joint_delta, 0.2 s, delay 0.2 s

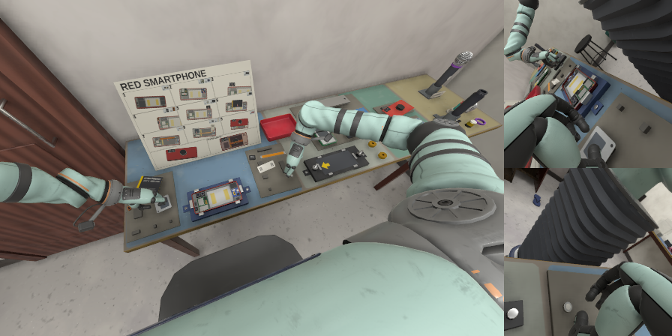R joints 41 66 -56 94 138 -95 -75, 358 -284 28, 0 0 -100, -63 77 0, 8, tips 15 25 91, 15 54 92, 5 37 62. L joints 102 53 -144 107 25 26 26, 376 176 41, 2 -7 -100, 9 99 -6, 10, tips 14 -24 90, 15 -56 91, 5 -37 62. Torso joints 309. Base. Head -20 54. Camera 93 -27 584, 49 -20 -85, -34 -94 2

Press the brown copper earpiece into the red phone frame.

R497499504499499497501500t500500500i500500500m500500500 L487456512351132751511499t500500500i500500501m500500500 B500500500
